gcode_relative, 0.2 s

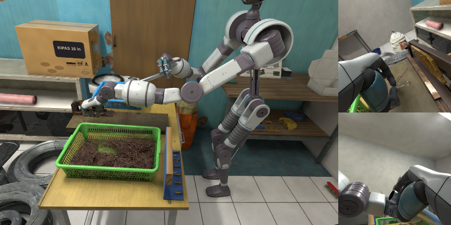R 548 124 340, -14 87 -47, 43 48 77, 25, tips 21 36 153, 30 80 154, 6 81 154. L 991 210 76, 5 -13 -99, -100 -4 -5, 0, tips 24 -45 133, 28 -68 135, 9 -55 81. Base. Camera 634 1310 816, -8 -85 -53, -100 5 8

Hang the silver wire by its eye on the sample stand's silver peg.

T1 G91 G1 X0.0 Y0.0 Z0.0 A0.0 B0.0 C0.0 S20.5
T2 G91 G1 X-1.8 Y1.2 Z1.4
